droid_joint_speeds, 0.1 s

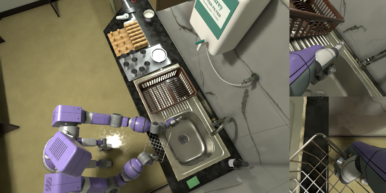R joints 64 14 -36 86 28 -103 140, 570 -70 864, 30 58 -75, -11 -76 -64, 0, tips 17 51 117, 22 64 125, 2 51 125, -13 54 121. L joints 77 0 -27 41 159 38 -40, 807 107 936, 81 -46 -35, -37 -88 29, 0, tips 67 -94 80, 22 -39 60, 5 -38 52, -12 -37 49. Torso joints 448. Base. Camera 537 -127 2293, 1 35 -94, 100 -9 -2

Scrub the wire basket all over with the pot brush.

[0.00, 0.00, 0.00, -0.01, 0.00, 0.00, 0.00, 1.00, 0.000, 0.000, 0.000, 0.000, 0.000, 0.000, -0.005, 0.014, 0.012, 0.000, 0.000, 0.000, -0.03, -0.04, 0.00, 0.00, -0.07, 0.01, 0.05, 1.00, 0.000, 0.000, 0.000, 0.000, 0.000, 0.000, 0.000, 0.000, 0.000, 0.000, 0.000, 0.000, 0.000, 0.000, 0.000, 0.00]
